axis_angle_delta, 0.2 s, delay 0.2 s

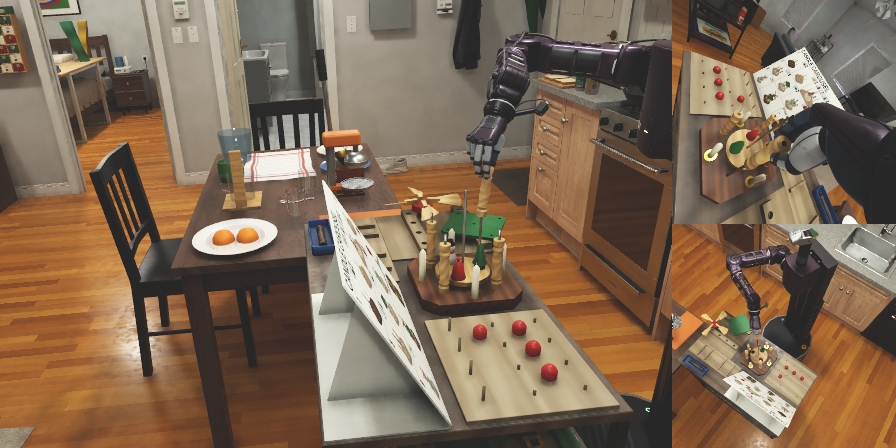R 443 141 241, 6 8 -100, 42 90 9, 12, tips 12 27 104, 20 53 106, 5 50 105, -8 37 47, -18 35 43. Base. Camera 449 1265 617, 26 -88 -40, -96 -26 -5

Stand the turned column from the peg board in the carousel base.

position: 0.7 0.4 -2.8; rotation: -0.60 0.80 0.00 2.8; gripper: 0.1; thumb: 0.2 1.0 -0.3; index: -0.1 -0.9 -0.3; middle: 0.0 -0.5 -0.2; ring: 0.0 0.0 0.0; little: 0.1 0.0 -0.1
base: 0.0 0.0 0.0
